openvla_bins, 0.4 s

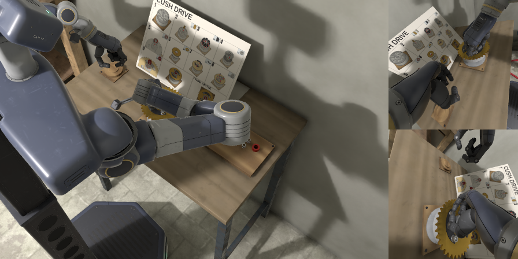R -147 -89 1422, 20 49 85, -30 -79 53, 1, tips 18 35 106, 20 58 108, 7 43 72, -10 40 64, -21 39 58. L -285 -217 1444, 4 75 66, -99 9 -5, 6, tips 18 -31 106, 18 -62 108, 6 -43 74, -10 -40 66, -21 -39 60. Base. Camera 1226, 0 -56 -83

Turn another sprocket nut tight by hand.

128 129 128 129 157 172 1 129 131 126 128 125 126 128 128 126 128 128 125 129 129 127 128 128 128 128 128 128 17 128 128 128 128 128 128 128 128 128 128 128 128 128 128 128 128 128 128
